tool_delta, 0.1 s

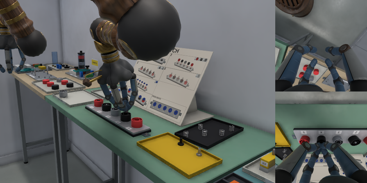R -45 298 907, 23 96 18, 12 -21 97, 0, tips 0 -10 178, 10 0 179, -1 10 179, -10 -1 178. L -667 247 1358, 0 100 0, -93 0 -36, 47, tips 0 33 179, 33 0 179, 0 -34 179, -34 0 179. Base. Camera 371, 0 26 97, 100 -1 0

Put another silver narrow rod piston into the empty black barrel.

R501500502500500500499t500529478i457498462m501457461r542501462 L500500500500500500501t500500500i500500500m500500500r500500500 B500500500
